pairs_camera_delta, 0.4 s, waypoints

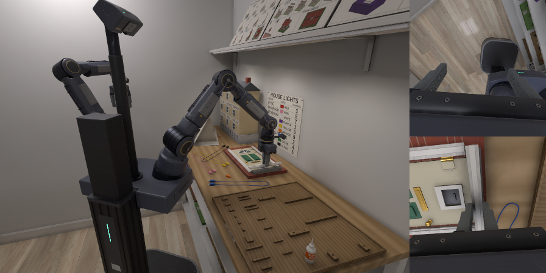R 324 142 1176, 3 95 32, 26 31 -92, 17. L -510 -191 1363, 3 95 32, 94 8 -34, 110. Base. Camera 1471, -3 -95 -32

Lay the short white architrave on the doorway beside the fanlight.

R: position x=-34 y=-46 z=+141 rotation rx=+0.1 ry=+0.0 rz=+0.0 grip=-17 | L: position x=+0 y=+0 z=+0 rotation rx=+0.1 ry=+0.0 rz=+0.0 | base forward=+0 left=+0 turn_left=+0.0
